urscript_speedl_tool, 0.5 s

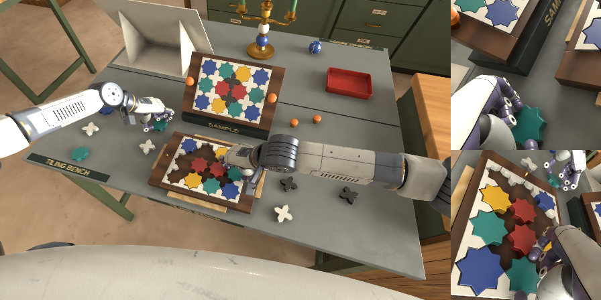R 31 607 303, 0 100 0, -80 0 60, 29, tips 16 17 108, 16 77 108, 6 46 63, -10 43 56, -22 42 50. L -237 627 509, 0 100 0, -82 1 -58, 26, tips 16 -18 107, 16 -74 108, 6 -43 74, -10 -40 66, -22 -39 59. Head 8 57. Camera 631, 0 84 54, 100 0 0

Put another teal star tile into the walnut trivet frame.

speedl(in_tool([-0.005, -0.004, -0.018, 0.00, 0.00, 0.00]), a=5) # right
rq_move(178) # right
set_thumb([0.002, -0.002, -0.001]) # right
set_index([0.000, 0.002, 0.000]) # right
set_middle([0.000, -0.004, 0.023]) # right
set_ring([0.000, -0.005, 0.016]) # right
set_little([0.001, -0.005, 0.012]) # right
speedl(in_tool([0.001, -0.002, -0.015, 0.00, 0.00, 0.00]), a=5) # left
rq_move(229) # left
set_thumb([0.001, -0.027, -0.009]) # left
set_index([0.004, 0.025, -0.011]) # left
set_middle([0.000, 0.000, -0.009]) # left
set_ring([0.000, 0.000, -0.009]) # left
set_little([0.001, -0.002, -0.008]) # left
set_head([0.00, 0.00])
